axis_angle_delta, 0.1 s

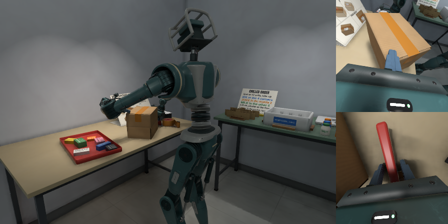R 571 -287 26, 26 12 -96, 46 -89 1, 45. L 527 74 207, -1 -90 -43, -100 2 -1, 0. Base. Camera -595 1007 552, 61 -76 -24, -78 -62 0

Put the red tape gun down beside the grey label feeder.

right position: 0.0 0.0 0.1; rotation: -0.20 0.96 -0.18 0.1
left position: -0.2 0.1 -1.1; rotation: 0.94 0.33 -0.08 1.8; gripper: 0.0
base: 0.0 0.0 0.0
